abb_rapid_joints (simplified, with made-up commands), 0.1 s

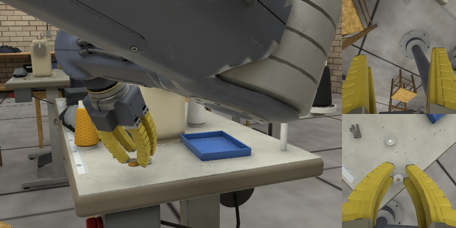R joints 64 20 -81 93 66 -93 94, 683 -30 877, 50 6 -87, 13 -99 0, 21. L joints 103 50 -93 123 -115 111 -143, 473 234 1120, 0 0 -100, 0 -100 0, 110. Camera 177 -462 1094, 80 56 -20, 57 -82 -2
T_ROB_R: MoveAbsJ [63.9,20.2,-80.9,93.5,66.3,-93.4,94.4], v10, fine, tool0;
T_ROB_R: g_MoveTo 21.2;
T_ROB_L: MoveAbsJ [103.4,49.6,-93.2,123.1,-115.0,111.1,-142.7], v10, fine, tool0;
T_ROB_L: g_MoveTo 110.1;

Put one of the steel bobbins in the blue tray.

T_ROB_R: MoveAbsJ [64.7,20.4,-80.6,94.1,67.6,-94.5,94.8], v80, fine, tool0;
T_ROB_R: g_MoveTo 18.9;
